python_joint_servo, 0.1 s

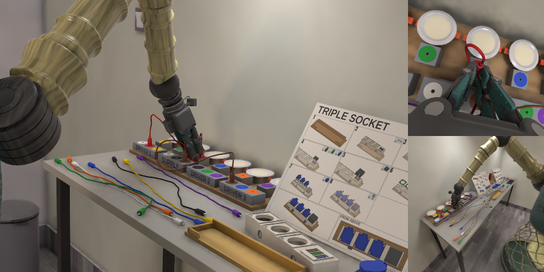R joints 130 5 10 93 -64 -30 90, 899 -250 904, 37 -27 -89, -58 -82 1, 12. Torso joints 602. Camera -924 -935 1422, 91 33 -24, 35 -94 4
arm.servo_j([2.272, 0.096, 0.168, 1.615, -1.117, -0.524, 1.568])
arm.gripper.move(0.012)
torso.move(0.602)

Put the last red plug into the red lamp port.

arm.servo_j([2.255, 0.087, 0.160, 1.611, -1.120, -0.510, 1.580])
arm.gripper.move(0.000)
